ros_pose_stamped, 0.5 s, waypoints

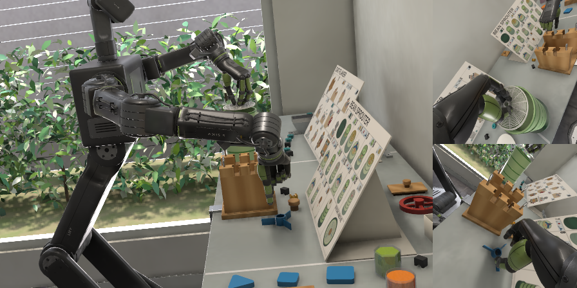R 486 -434 83, 0 2 -100, 9 100 2, 29, tips 15 16 124, 15 78 125, 6 43 74, -10 40 66, -21 39 60. L 415 12 242, -1 0 -100, -87 50 1, 9, tips 16 -32 124, 24 -54 125, 7 -58 124, -10 -43 56, -22 -41 51. Base. Camera 488 -1761 583, -9 96 -26, 99 6 -13
right_pose: {position: {x: 0.4860, y: -0.4338, z: 0.0833}, orientation: {x: 0.047, y: 0.999, z: 0.008, w: 0.001}}
right_gripper: {position: 0.0291}
right_thumb: {thumb_x: 0.0150, thumb_y: 0.0163, thumb_z: 0.1244}
right_index: {index_x: 0.0150, index_y: 0.0776, index_z: 0.1253}
right_middle: {middle_x: 0.0058, middle_y: 0.0433, middle_z: 0.0740}
right_ring: {ring_x: -0.0098, ring_y: 0.0398, ring_z: 0.0660}
right_little: {little_x: -0.0215, little_y: 0.0391, little_z: 0.0597}
left_pose: {position: {x: 0.4149, y: 0.0124, z: 0.2419}, orientation: {x: 0.501, y: -0.866, z: -0.003, w: 0.003}}
left_gripper: {position: 0.0091}
left_thumb: {thumb_x: 0.0157, thumb_y: -0.0320, thumb_z: 0.1242}
left_index: {index_x: 0.0240, index_y: -0.0536, index_z: 0.1250}
left_middle: {middle_x: 0.0067, middle_y: -0.0584, middle_z: 0.1243}
left_ring: {ring_x: -0.0101, ring_y: -0.0432, ring_z: 0.0557}
left_little: {little_x: -0.0218, little_y: -0.0414, little_z: 0.0508}
base: {forward: 0.0000, left: 0.0000, turn_left: 0.000}

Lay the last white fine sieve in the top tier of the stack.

right_pose: {position: {x: 0.5072, y: -0.4269, z: 0.0636}, orientation: {x: 0.032, y: 0.999, z: 0.007, w: 0.001}}
right_gripper: {position: 0.0295}
right_thumb: {thumb_x: 0.0150, thumb_y: 0.0157, thumb_z: 0.1245}
right_index: {index_x: 0.0150, index_y: 0.0775, index_z: 0.1253}
right_middle: {middle_x: 0.0058, middle_y: 0.0435, middle_z: 0.0736}
right_ring: {ring_x: -0.0098, ring_y: 0.0399, ring_z: 0.0654}
right_little: {little_x: -0.0208, little_y: 0.0390, little_z: 0.0591}
left_pose: {position: {x: 0.4143, y: 0.0122, z: 0.2421}, orientation: {x: 0.500, y: -0.866, z: -0.004, w: 0.003}}
left_gripper: {position: 0.0000}
left_thumb: {thumb_x: 0.0168, thumb_y: -0.0419, thumb_z: 0.1213}
left_index: {index_x: 0.0228, index_y: -0.0500, index_z: 0.1242}
left_middle: {middle_x: 0.0064, middle_y: -0.0527, middle_z: 0.1217}
left_ring: {ring_x: -0.0103, ring_y: -0.0435, ring_z: 0.0556}
left_little: {little_x: -0.0213, little_y: -0.0409, little_z: 0.0513}
base: {forward: 0.0001, left: 0.0000, turn_left: 0.000}
